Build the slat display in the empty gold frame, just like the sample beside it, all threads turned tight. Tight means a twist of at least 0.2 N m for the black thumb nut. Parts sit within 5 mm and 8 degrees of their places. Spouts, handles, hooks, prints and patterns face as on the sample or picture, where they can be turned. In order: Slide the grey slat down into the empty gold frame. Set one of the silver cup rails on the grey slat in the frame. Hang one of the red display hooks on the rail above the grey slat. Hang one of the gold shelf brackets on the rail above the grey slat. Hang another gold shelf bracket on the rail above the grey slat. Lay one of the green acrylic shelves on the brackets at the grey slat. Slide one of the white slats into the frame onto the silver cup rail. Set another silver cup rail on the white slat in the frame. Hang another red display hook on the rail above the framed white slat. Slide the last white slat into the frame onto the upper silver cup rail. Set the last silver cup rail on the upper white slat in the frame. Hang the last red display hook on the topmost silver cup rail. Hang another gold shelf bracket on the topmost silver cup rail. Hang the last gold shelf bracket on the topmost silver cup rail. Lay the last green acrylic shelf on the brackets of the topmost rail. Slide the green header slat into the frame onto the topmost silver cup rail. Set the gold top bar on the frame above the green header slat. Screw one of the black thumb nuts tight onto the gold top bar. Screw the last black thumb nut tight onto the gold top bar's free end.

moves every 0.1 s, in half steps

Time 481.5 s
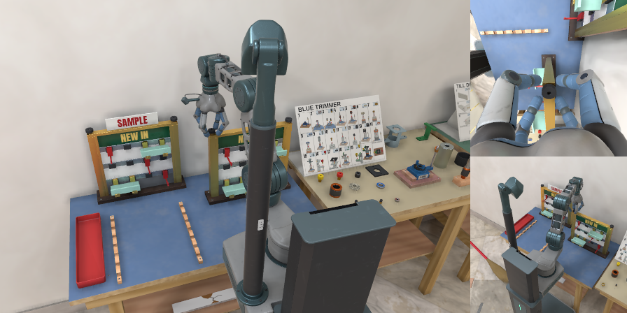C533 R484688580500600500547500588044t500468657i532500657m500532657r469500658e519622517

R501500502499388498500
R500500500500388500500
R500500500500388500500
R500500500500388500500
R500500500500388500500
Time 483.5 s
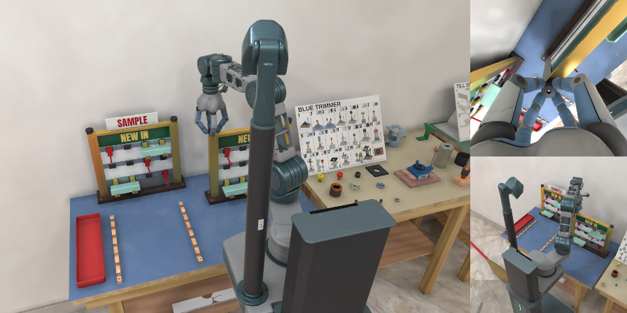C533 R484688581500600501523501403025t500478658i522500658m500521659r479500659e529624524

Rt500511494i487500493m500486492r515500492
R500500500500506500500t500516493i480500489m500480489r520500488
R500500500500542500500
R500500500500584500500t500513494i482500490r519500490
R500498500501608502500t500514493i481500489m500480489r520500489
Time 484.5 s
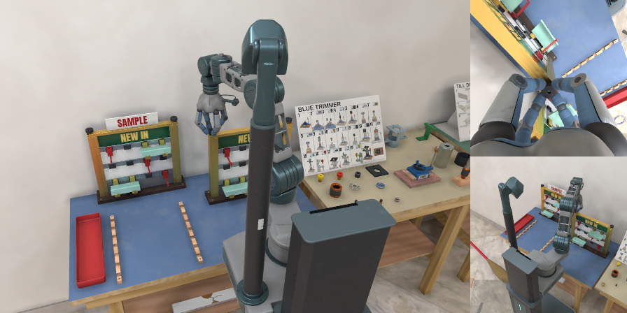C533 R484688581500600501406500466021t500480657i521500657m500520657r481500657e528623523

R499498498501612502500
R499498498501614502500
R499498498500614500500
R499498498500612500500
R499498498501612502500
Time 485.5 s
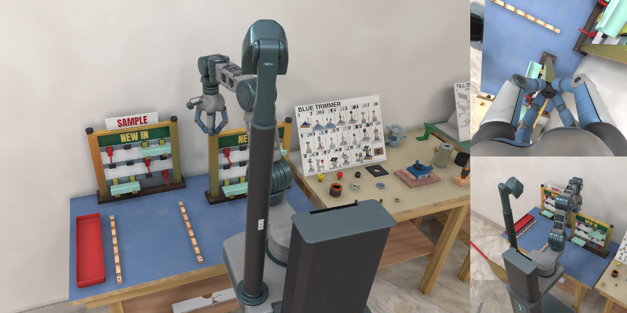C533 R485689581501600501517499599021t500480657i521500657m500520657r481500657e522622518

R497500499501612502500
R497498499501612502500
R497498499501612502500
R497500499501614502500
R498500501500614500500
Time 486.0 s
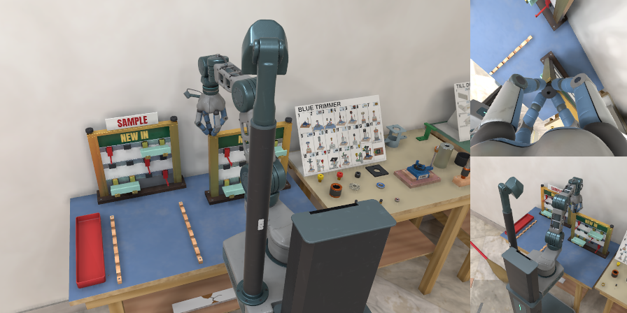C533 R485689581500600501589499545021t500480657i521500657m500520657r481500657e518621516

R498500501500612500500
R498500501501612502500
R498498501503612501500t500514493i479500489m500478488r521500488
R498500501500612500500t500505497i492500496m500492496r508500496
R498500501500608500500t500499500i501500500m500501500r499500500
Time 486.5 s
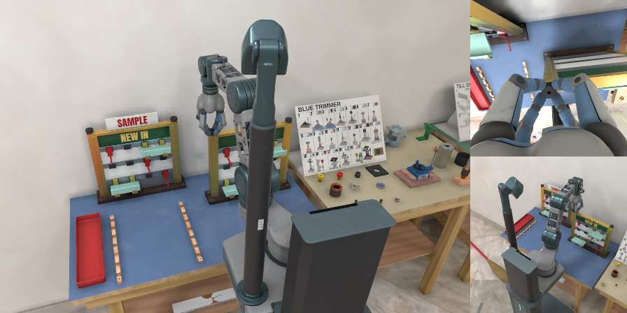C533 R484689581500600500578500438022t500480657i522500657m500521657r480500657e514622515

R500500500501572502500t500497500i503500500m500503500r497500500
Rt500495500i504500500m500504500r495500500
R500500500500504500500t500489500i510500500m500510500r488500500
Ri510500500r490500500
Rt500494500i506500500m500506500r493500500
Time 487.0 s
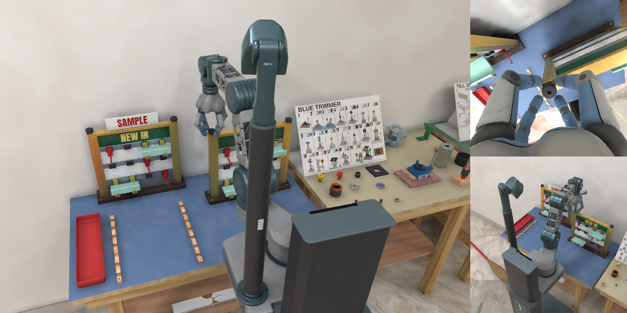C533 R484689581500600500563500422043t500469657i532500657m500531658r469500658e513622514

R500500500500496500500
R500500500500458500500i499500500
R500500500502414499500
R502500499502392499500
R502498499499390498500
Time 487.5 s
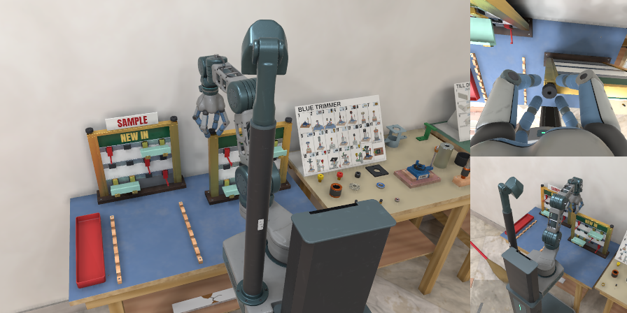C533 R484689581500600501593500463044t500468657i532500657m500531658r468500658e515622514

R501498502499388498500
R501500502500386500500
R500500500500386500500
R502498499500388500500
R500500500500388500500
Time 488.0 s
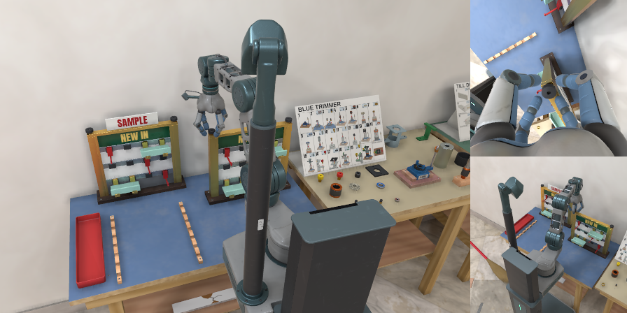C533 R484688581500600501579499562044t500468657i531500657m500531658r468500658e518621516

R500500500499388498500
R500500500499388498500
R500500500500388500500
R500500500500388500500
R502498499499388498500
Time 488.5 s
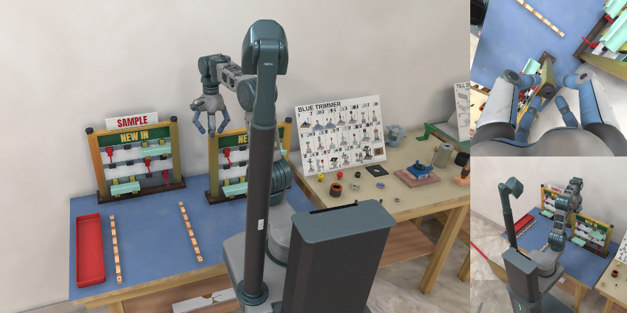C533 R484688581500600501477499597044t500468657i531500657m500531658r468500658e522621518

R500500500499388498500
R501500502500388500500
R501498502500388500500
R500498500500386500500
R499500498500386500500
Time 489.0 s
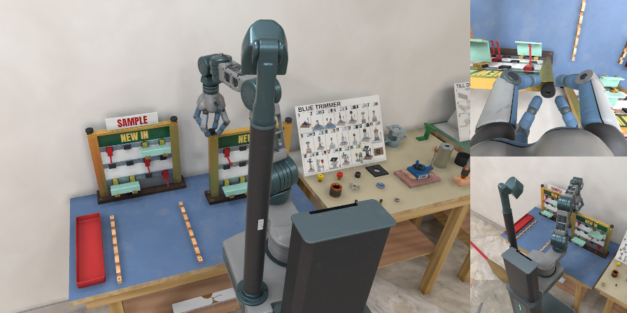C533 R484688581500600500404499528044t500468657i531500657m500531658r468500658e525622521

R500500500500388500500
R500500500499388498500
R500500500499388498500
R500500500500388500500
R500500500500388500500
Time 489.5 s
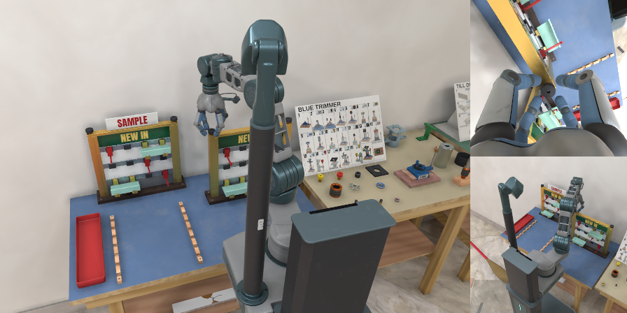C533 R484688581500600500427500432044t500468657i531500657m500531658r468500658e528623523

R500500500502388499500
R500500500500388500500t500504500i496500500m500495500r505500500
R500498500500386500500t500511500i489500500m500488500r512500500
R501500502500392500500t500511500i489500500m500488500r512500500
R500500500500430500500t500511500i489500500m500489500r512500500
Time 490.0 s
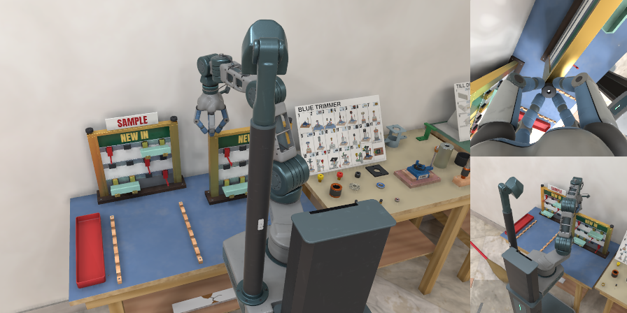C533 R484688581501600500510500401027t500477657i524500657m500523658r477500658e529624525

R499500498500472500500t500503499i494500498m500494497r507500497
R500500500t500508495i486500492m500485492r513500492
Rt500511493i481500489m500481489r518500489
R500500500500506500500i482500490m500482490r517500491
R500498500501542502500t500510495i483500491m500483491r516500492
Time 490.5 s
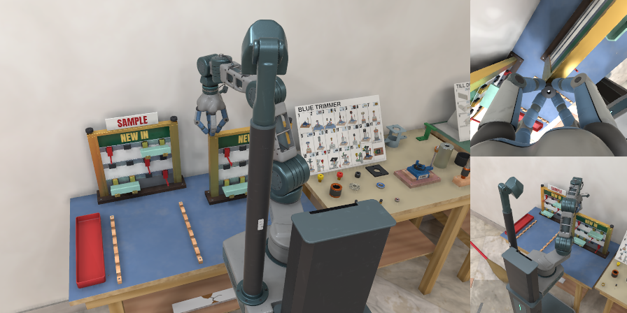C533 R484689581501600500521500402022t500479656i521500657m500520657r480500656e530624525

R500498500503584501500
R500498500502606499500i482500490m500482490r517500491
R500498500500610500500t500512494i480500489m500479488r520500489
R500498500500610500500t500514493i477500487m500477487r522500487
R500498500500610500500t500515492i476500486m500476486r523500486
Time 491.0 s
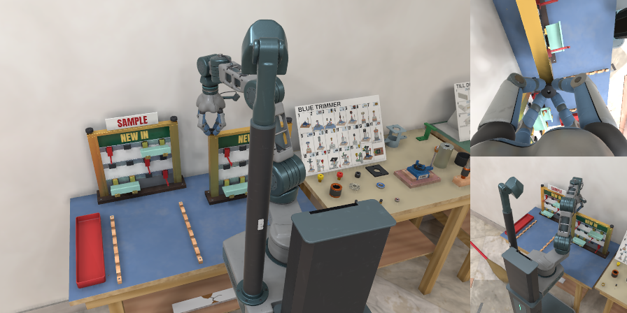C533 R484689581501600500437501423022t500479656i521500656m500520657r480500656e528623523

R500498500500612500500
R501498497501612502500r523500487
R501498497502610499500
R499498498500610500500e493500497
R499498498500612500500
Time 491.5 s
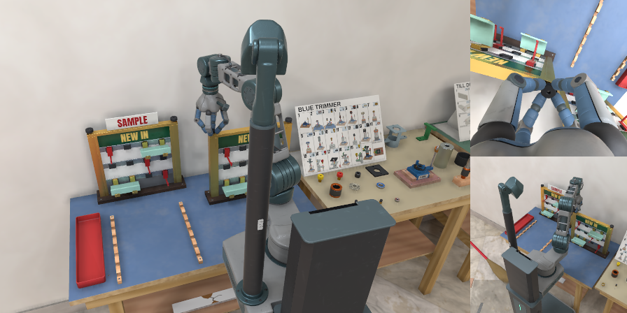C533 R484689581501600500403500524021t500479656i521500656m500520657r481500656e526623522

R501498497500610500500
R499498498500610500500
R499498498500610500500
R499498498500610500500
R499498498500610500500
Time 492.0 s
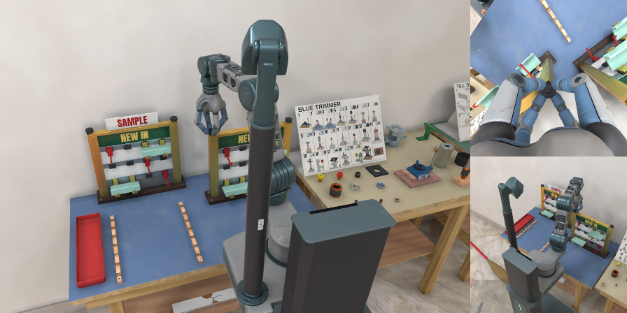C533 R485689581501600500470500595021t500479656i521500656m500520657r480500656e523622520

R499498498500612500500
R498498497500612500500
R498498497502610499500
R497498499502610499500
R497498499500610500500
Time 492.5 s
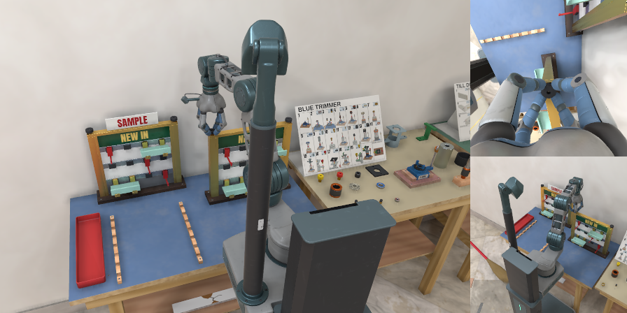C533 R485689581501600500566500575021t500480656i521500656m500520657r480500656e520622518

R497498499501610502500
R497498499503610501500
R497498499502610499500
R497498499500612500500
R497498499501612502500t500511495i481499490m500480489r519499490
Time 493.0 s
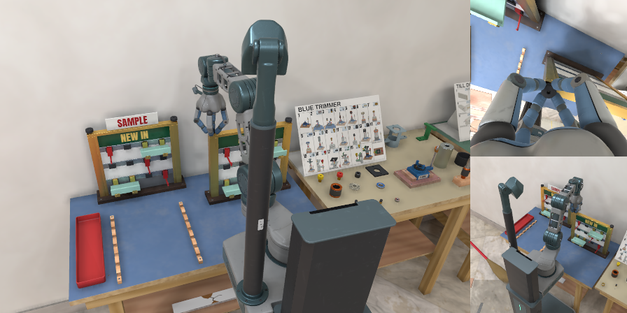C533 R485689581500600500599499483021t500480656i521500656m500520657r481500656e516622516

R497498499503610501500t500504499i492500497m500492497r507500497
R498498501502604499500t500499500i501500500m500501500r499500500
R498498501500570500500t500497500i503500500m500503500r497500500e497500499
Rt500495500i504500500m500505500r495500500
Rt500491500i508500499m500510499r490500500
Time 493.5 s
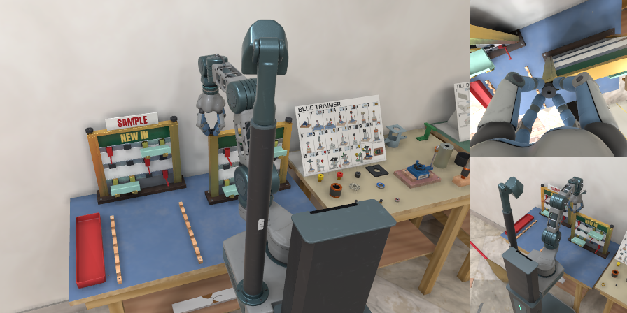C533 R484689581500600500571500429030t500475656i525500657m500524657r477500657e514622515

R500500500500500500500t500493501i507500500m500509500r491500500
R500500500m500506500
R500500500500494500500t500498501r497500501
R500500500500458500500i501500501
R500500500500416500500
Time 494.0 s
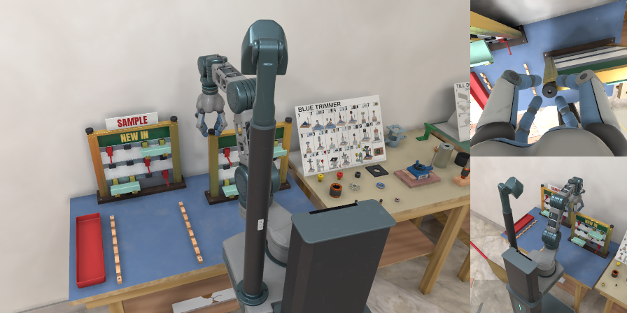C533 R484689581500600500579500438043t500469657i531500657m500531657r469500657e514622515

R503500501500394500500
R501500502500388500500
R500500500500386500500
R500500500500386500500
R502498499500388500500
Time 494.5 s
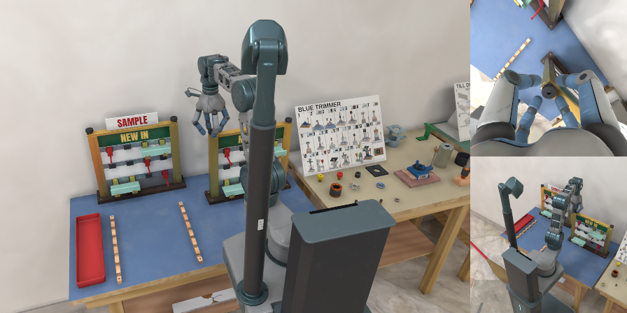C533 R484689581500600501590500544044t500469657i532500658m500531657r468500658e518622516

R500498500499388498500
R500500500499388498500
R500502500500388500500
R501500502498388501500
R500498500499386498500
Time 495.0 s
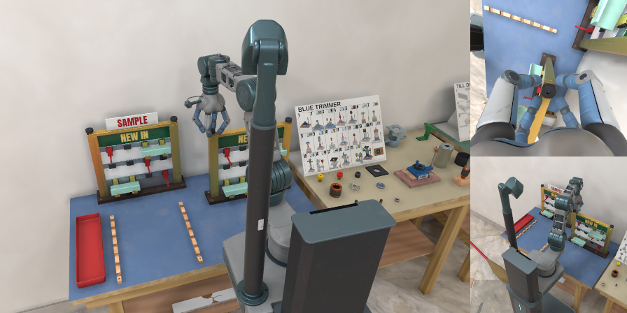C533 R484689581500600500507500600044t500469657i532500658m500531657r468500658e521622519

R500500500500388500500
R500500500500388500500
R503500501500388500500
R500500500499388498500
R499500498499388498500
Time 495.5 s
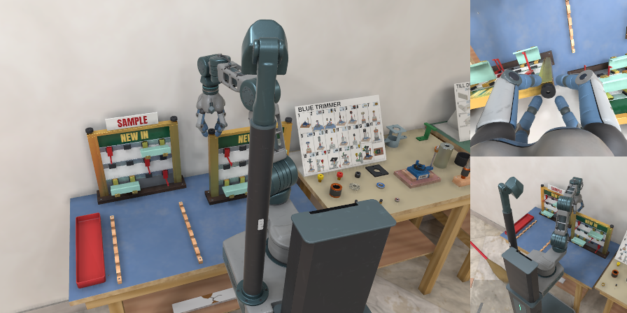C533 R484689581501600500418500557044t500469657i532500658m500531657r468500658e525622520

R500500500500386500500
R500500500500386500500
R500500500500388500500
R500500500499388498500
R500500500499388498500
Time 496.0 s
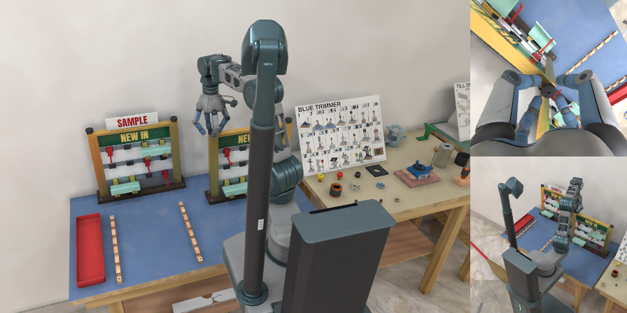C533 R484689581501600500409501457044t500469657i532500658m500531657r468500658e527623522

R500500500500388500500
R500498500500388500500
R502498499500388500500
R500500500500388500500t500504500i495500500m500496500r505500500
R500500500500388500500t500512500i488500500m500489500r513500500
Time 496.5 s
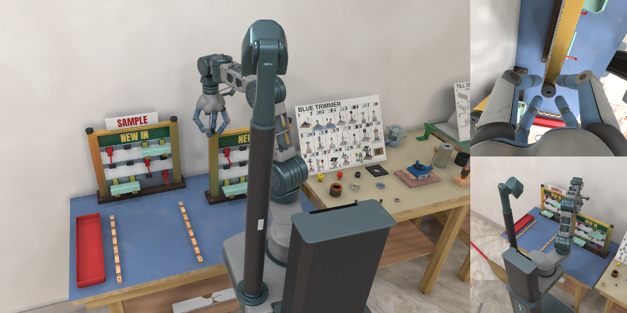C533 R484688581500600500491500400040t500471657i530500658m500530657r470500658e529624524

R500500500500392500500t500512500i488500500
R500500500500428500500t500511500i489500500m500489500r508500500
R500500500500472500500t500499499i499500499m500495500r506500499
Rt500504498i494500497m500497498r506500497
Rt500511494i484500492m500487493r517500492
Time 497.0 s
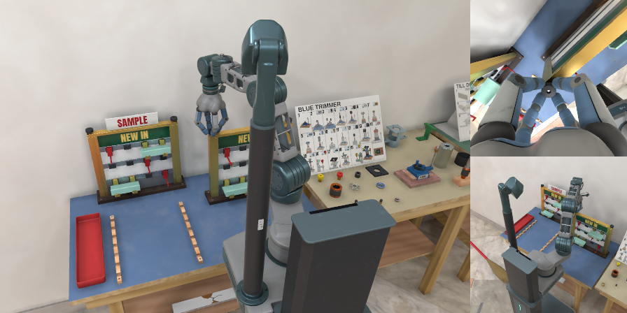C533 R484688581500600500533500405025t500477658i523500658m500521658r479500658e530624525

Rt500518491i474500486m500478487r525500486
Rt500519490i471500483m500475485r528500483
R500498500500520500500i472500484r527500484
R500498500500564500500t500518491m500476486
R500498500500600500500
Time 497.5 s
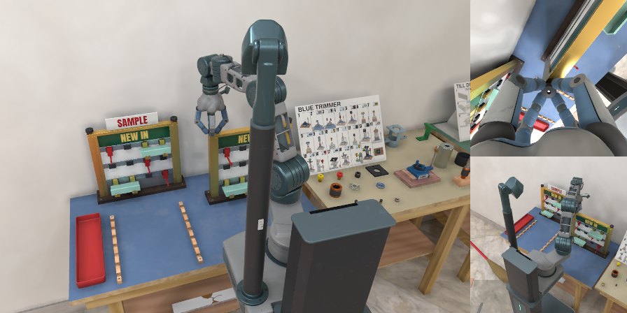C533 R484689581500600500502500400021t500480657i521500657m500520656r481500657e530624525

R500498500500612500500e499500498
R500498500500612500500
R500498500500612500500
R499498498500614500500
R499498498500614500500
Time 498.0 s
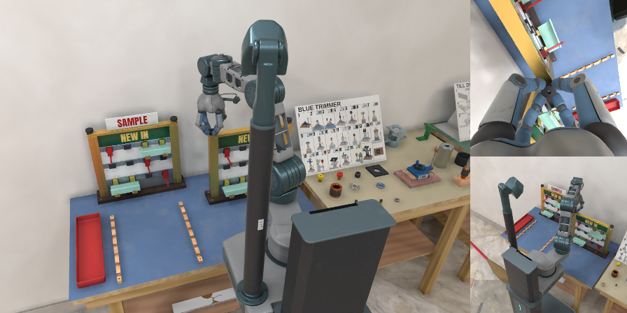C533 R484689581500600500415500448021t500480657i521500657m500520656r481500658e528623524

R499498498500612500500
R499498498500612500500
R499498498500612500500
R499496498500612500500
R499496498500614500500
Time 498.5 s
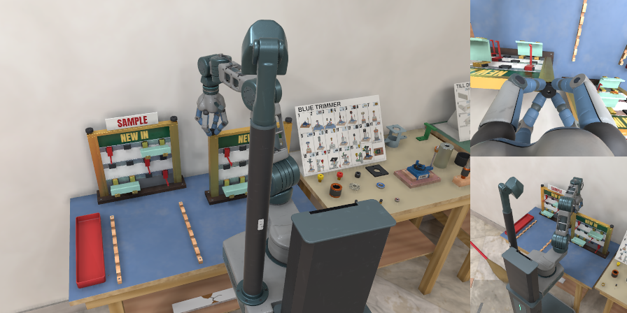C533 R485689581500600500412500547021t500480657i521500657m500520656r480500658e526623522

R499496498500614500500
R499496498500612500500
R499496498500612500500
R499496498503612501500
R499496498503612501500
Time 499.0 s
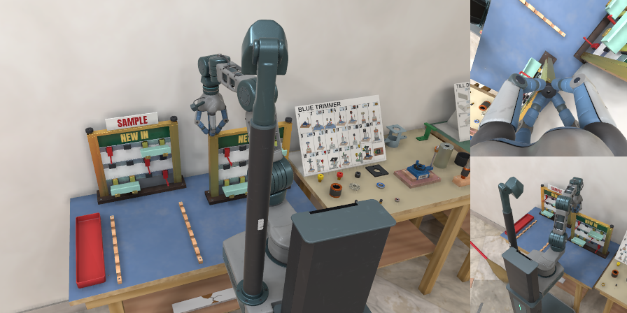C533 R485689581500600501496499600021t500480657i521500657m500520656r480500658e522622519

R497496499500614500500
R497496499500614500500
R497496499501612502500
R497496499501612502500e494498494
R497496499500612500500
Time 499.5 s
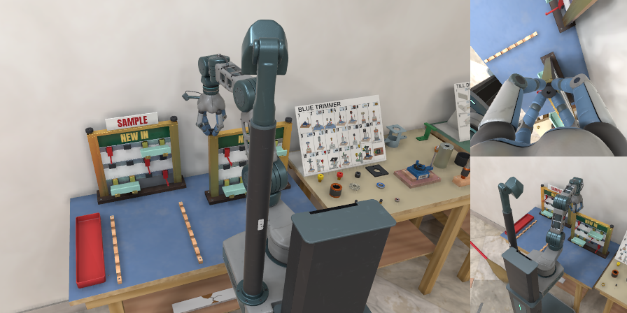C533 R485689581500600500584500554021t500480657i521500657m500520656r480500658e519622517

R497496499500612500500
R497496499503614501500
R497494499503614501500t500517492i473499484r527499484
R498494501500612500500t500510496i484499492m500486493r516499492
R498494501500612500500t500501499i498500499m500499499r501500499
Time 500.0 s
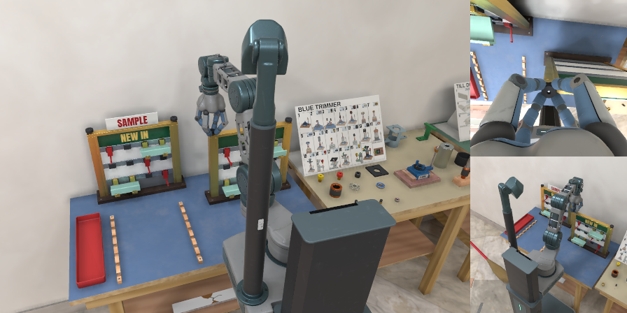C533 R484689581500600500593500464022t500480657i521500657m500520657r480500658e515622516

R498494501502592499500t500498500i502500500m500502500r498500500
R499496498502548499500t500496500i504500500m500504500r496500500
R500496500500514500500t500491500i509500500m500509500r490500500
R500498500t500490500i510500499m500511500r489500500
Rt500493500i507500499m500507500r492500499
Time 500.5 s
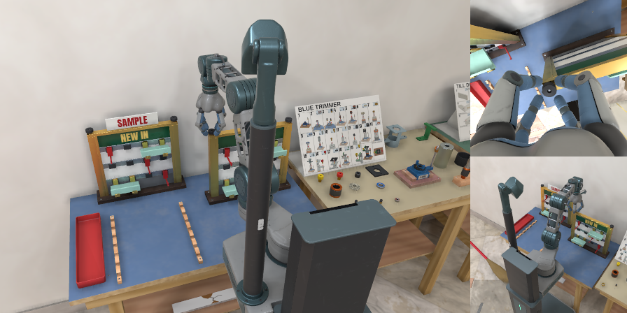C533 R484688581500600500570500429039t500471657i529500658m500529657r472500658e514622515

Ri503500499
R502500499500478500500r499500500
R502500499500436500500i499500500
R500500500500402500500
R501500502500388500500
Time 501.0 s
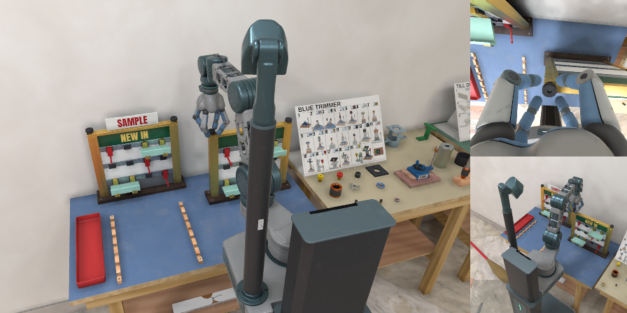C533 R484688581501600500596500473045t500468657i532500657m500532657r468500658e515622515

R501500502500386500500
R500500500500388500500
R500500500498388501500
R500500500498388501500
R501500502500388500500
